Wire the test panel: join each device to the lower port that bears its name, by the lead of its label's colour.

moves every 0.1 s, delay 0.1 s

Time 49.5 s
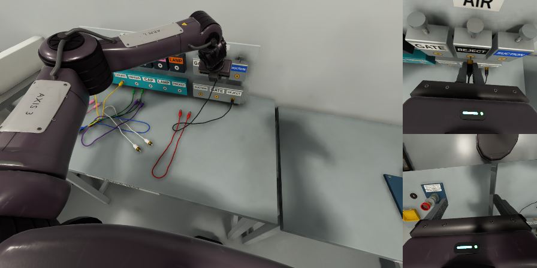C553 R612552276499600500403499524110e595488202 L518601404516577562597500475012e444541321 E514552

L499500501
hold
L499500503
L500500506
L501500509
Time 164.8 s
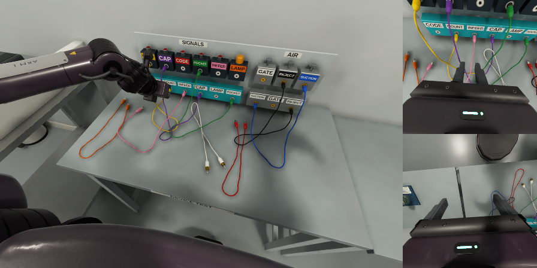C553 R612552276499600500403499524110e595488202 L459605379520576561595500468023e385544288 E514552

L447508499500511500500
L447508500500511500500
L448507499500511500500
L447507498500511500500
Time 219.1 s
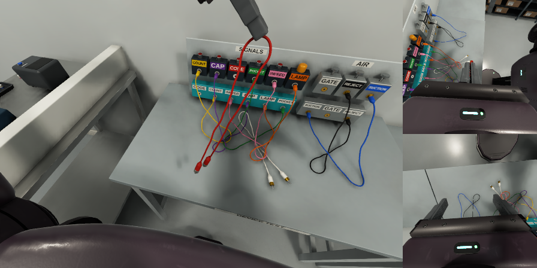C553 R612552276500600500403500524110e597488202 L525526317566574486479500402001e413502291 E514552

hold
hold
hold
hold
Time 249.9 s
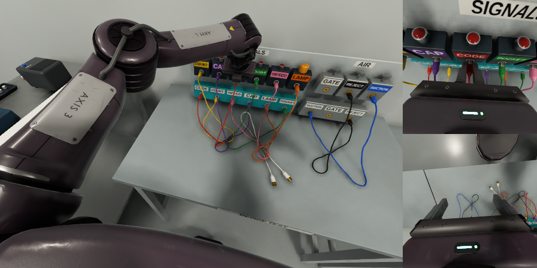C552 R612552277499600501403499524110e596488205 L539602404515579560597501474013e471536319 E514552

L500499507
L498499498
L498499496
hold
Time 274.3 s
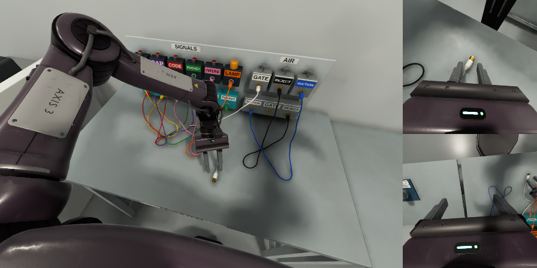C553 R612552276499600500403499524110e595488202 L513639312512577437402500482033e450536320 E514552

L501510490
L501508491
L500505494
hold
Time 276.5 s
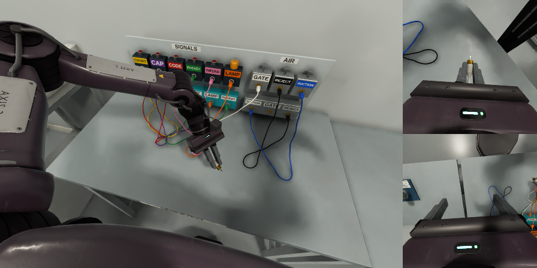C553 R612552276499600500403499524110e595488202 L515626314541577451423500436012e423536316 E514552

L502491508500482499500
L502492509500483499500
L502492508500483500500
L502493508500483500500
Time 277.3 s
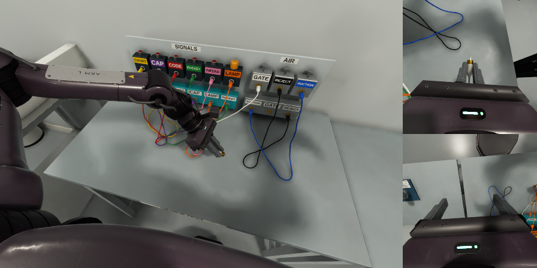C553 R612552276499600500403499524110e595488202 L517619322560576477465500406012e409540310 E514552

L502493508500483500500
L503492509501482500500
L503493508501483500500
L503493508500483499500
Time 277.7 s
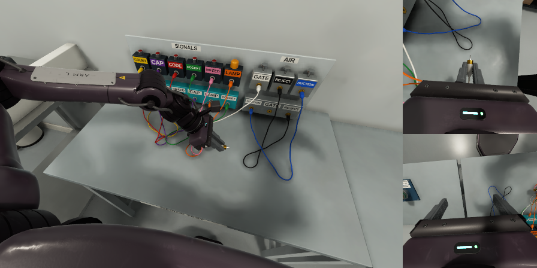C553 R612552276499600500403499524110e595488202 L519616326564577495491500400012e405540308 E514552

L502493509500482499500
L502493509500483500500
L503494507500484500500
L503494507500485500500
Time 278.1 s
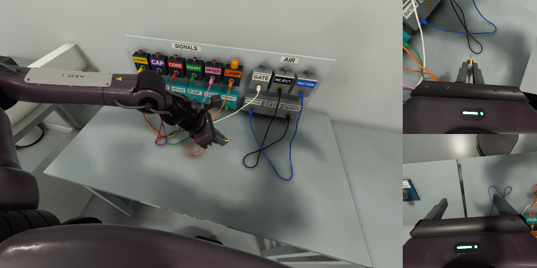C553 R612552276499600500403499524110e595488202 L520613331564576514521500402012e405541307 E514552

L502495505500488500500
L501496504500491500500
L500497502500495500500
Le502495501
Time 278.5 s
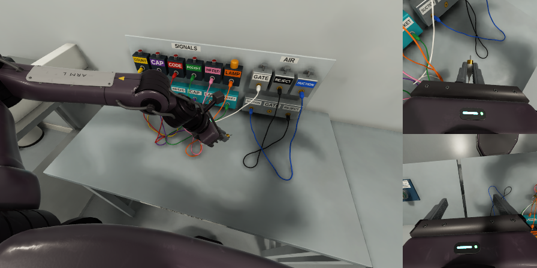C553 R612552276499600500403499524110e595488202 L521611333561576522535500406012e406540308 E514552

hold
hold
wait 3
L500500499
hold
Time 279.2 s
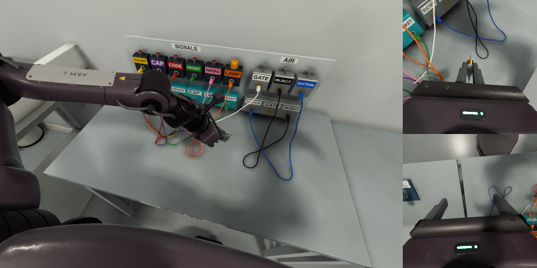C553 R612552276499600500403499524110e595488202 L521612333561576522535500406012e407539308 E514552

hold
L499499499
hold
B500496500
B500485500
B500471500
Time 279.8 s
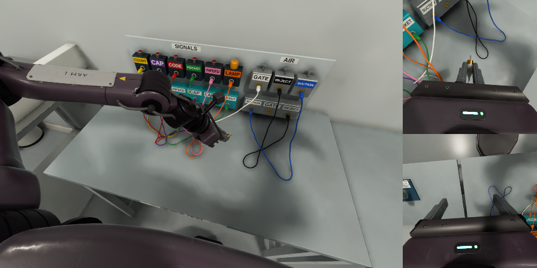C553 R612552276500600500403500524110e598488202 L522612333561576522535500406012e409539308 E514552

B500460500
B500456500
B500459500
B500471500
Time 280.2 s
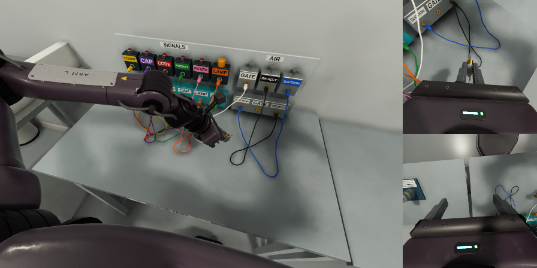C553 R612553276499600500403499524110e597488202 L522612332561576522534500406012e408539308 E514552

B500487500
hold
hold
hold
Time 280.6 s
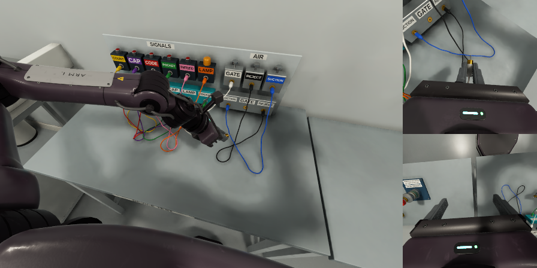C553 R610552277499600500403499523110e594488203 L520612333561576522535500406012e405539308 E514552

hold
hold
hold
hold
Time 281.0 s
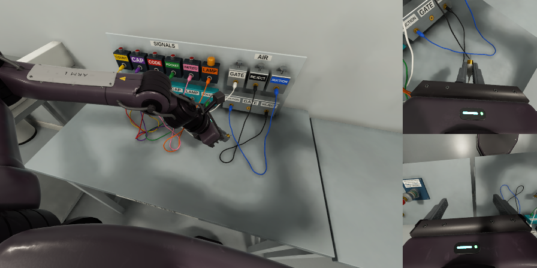C553 R612552276499600500403499524110e595488202 L521612333561576522535500406012e407539309 E514552

hold
hold
hold
hold
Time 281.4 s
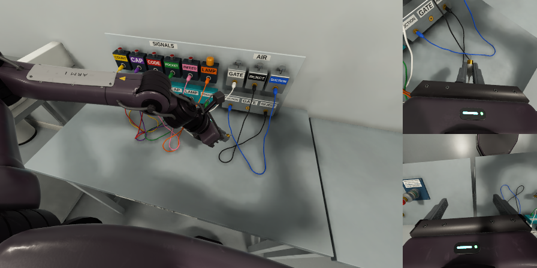C553 R612552276499600500403499524110e595488202 L521612333561576522535500406012e407539308 E514552

L503497504500496500500
L506494509500492500500
L508492514500487500500
L510490518500484500500
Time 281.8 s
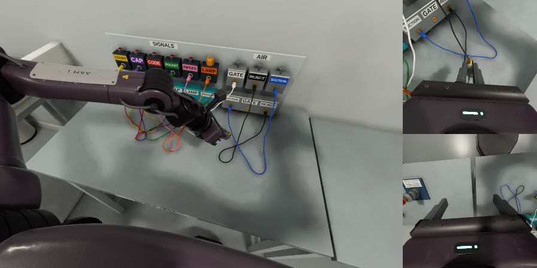C553 R612552276499600500403499524110e595488202 L523611335560576526540500408012e409538310 E514552

L512489520500483501500
L512489520500483501500
L512489520501482500500
L511489521501482500500
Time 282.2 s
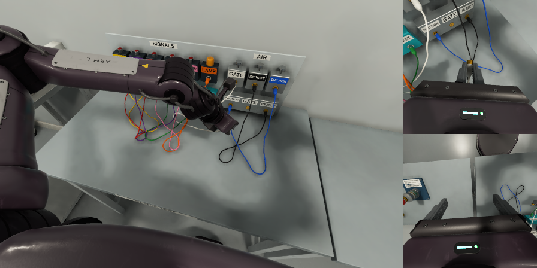C553 R612552276499600500403499524110e595488202 L528606345549577541565500424012e423534316 E514552

L511488521500482500500
L511488520500482500500e535488505
L511488520500482500500
L512489521500482500500
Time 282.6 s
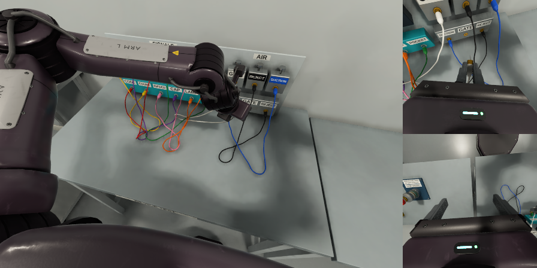C553 R612552276499600500403499524110e595488202 L534601355536577553583500444012e438530318 E514552

L512490523500482500500
L513494526501483500500
L513505533501487500500
L512516538500491500500
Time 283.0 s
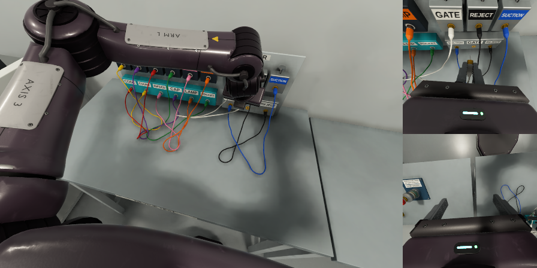C553 R612552276499600500403499524110e595488202 L540598366521577561595500468012e455530318 E514552

L509529534500495500500
L505539525
L502547513
L500549504
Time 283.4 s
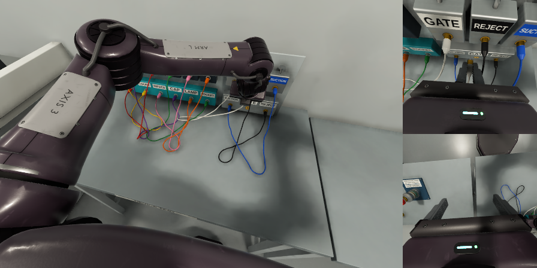C553 R611552276499600500403499524110e594488202 L544613380516577562597500475012e463540319 E514552

L502544499
L505534498
L510521498
L513509498
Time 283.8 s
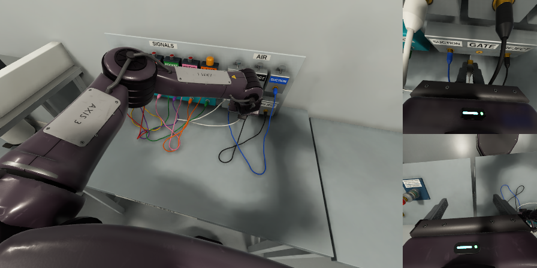C553 R612552276499600500403499524110e595488202 L546630380516577562597500474012e468549318 E514552

L509503498
hold
hold
hold
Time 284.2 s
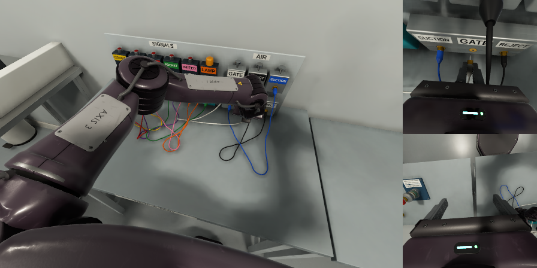C553 R611552276499600500403499524110e594488202 L550632380517577562596500474012e470550318 E514552

hold
hold
L503499501
L507499503500499499500
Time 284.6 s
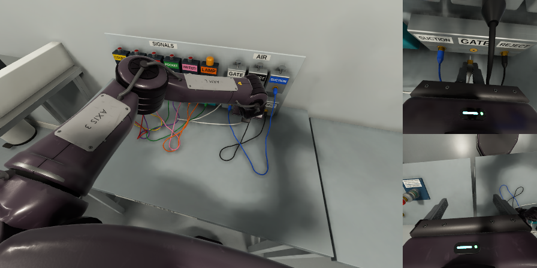C553 R612552276499600500403499524110e595488202 L550632380517577562596500474012e471551317 E514552

L505499504
L502499504
L500499504
L500499504
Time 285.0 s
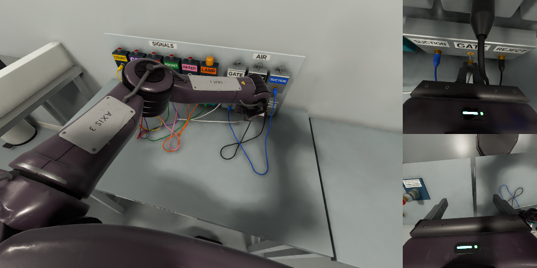C553 R611552276499600500403499524110e594488202 L552632382517577562597500474012e474551317 E514552

L500499504
L500499503
L500499502
hold
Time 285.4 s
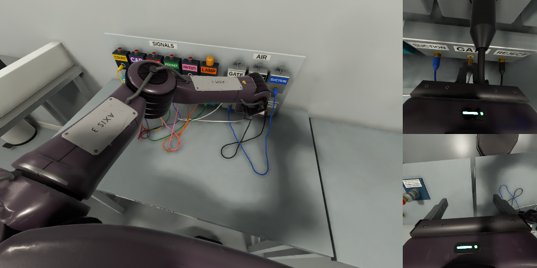C553 R612552276499600500403499524110e595488202 L553632384516577562597500475012e475552316 E514552

hold
L500499504
L500499506
L501499509
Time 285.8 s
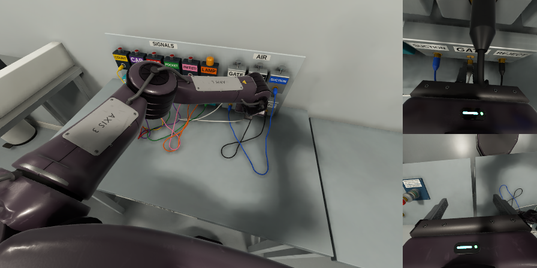C553 R612552277499600500403499524110e595488203 L553632385516577562597500475012e476552316 E514552

L502499513
L503499516
L504499521
L504499521
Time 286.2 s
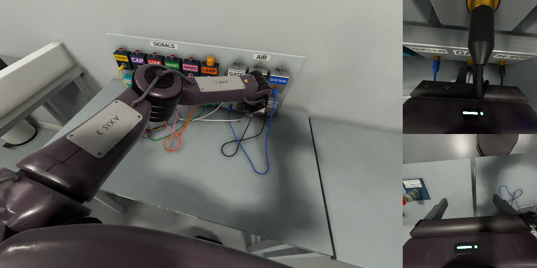C552 R612552277499600501403499524110e596488204 L554632388516578560597500474012e480554316 E514552

L503499516
L500499507
L498499498e489493505
L498499496
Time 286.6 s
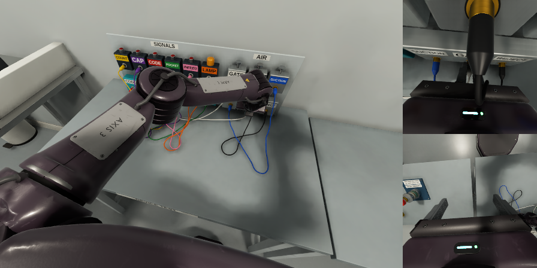C552 R612552277499600501403499524110e595488204 L554632388516578560597500474012e479554316 E514552

hold
hold
hold
L499499497501500500510
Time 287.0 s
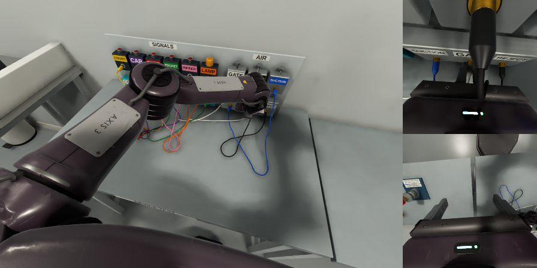C553 R611553276499600500403499523110e595488201 L553633386517577562597500475012e476552315 E514552

hold
hold
L498498497
L498496498
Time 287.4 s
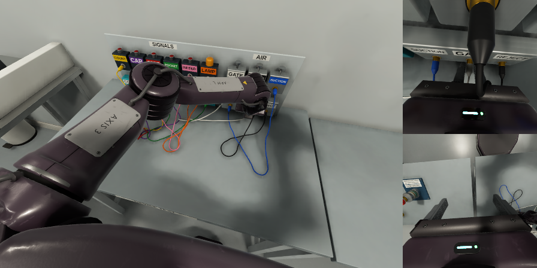C553 R611553276499600500403499524110e595488201 L553633386517576562597500474022e476552316 E514552

L497491493
L495483485
L491477474
L489473465
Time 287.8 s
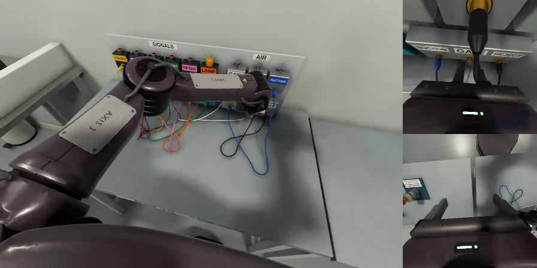C553 R611553276499600500403499524110e595488201 L552628381517576563597500474022e471547317 E514552

L488471461
L488471459e487480501
L488471459
L488471459
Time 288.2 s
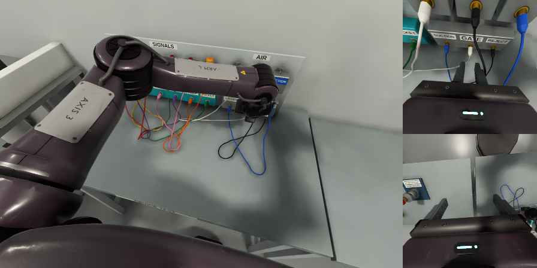C553 R612552276499600500403499524110e595488202 L547615364517576563597500474022e464538319 E514552

L488471459e497471494
L487470460499500500540e501457488
L486467463499499500540e500450482
L484464467499499501540e498448477
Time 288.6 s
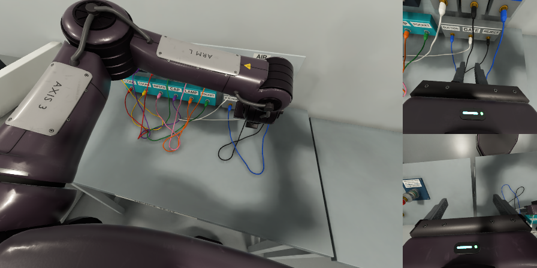C553 R612552276499600500403499524110e595488202 L542601347518576562597499474022e462521314 E514552

L482460472500500501540e492448473
L481458477500500500540e487449468
L482459480499499500540e484454466
L483461482499499501540e483463467
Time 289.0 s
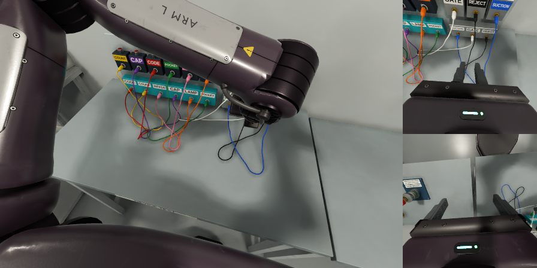C553 R612552276499600500403499524110e595488202 L535584335517576563597499474022e456499300 E514552

L486469486499500501540e485474473
L490479490500500500540e489485483
L495490495500500500540
L498497499500500500540
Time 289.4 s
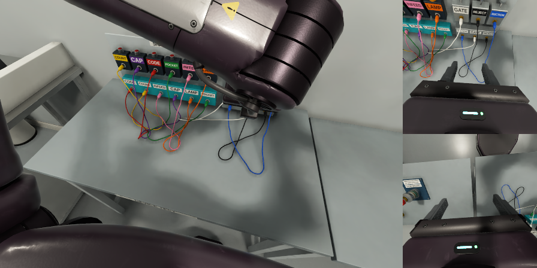C553 R612552277499600500403499524110e595488203 L531572330517576563597499475062e451491293 E514552

L499499500500500500540
L499499499500500500529
hold
hold
